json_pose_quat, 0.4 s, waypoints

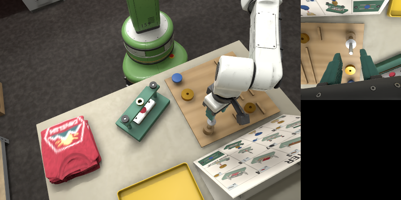R 897 20 1001, 0 0 -100, 31 -95 0, 39. Base. Camera 1125 -199 1660, -46 4 -89, 28 95 -10
{"arm": {"position": [0.897, 0.020, 1.001], "rotation": [0.002, 0.988, 0.157, 0.000], "gripper": 0.039}, "base": [0.000, 0.000, 0.000]}

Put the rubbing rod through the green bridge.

{"arm": {"position": [0.898, 0.020, 0.933], "rotation": [-0.002, 0.988, 0.157, 0.001], "gripper": 0.030}}
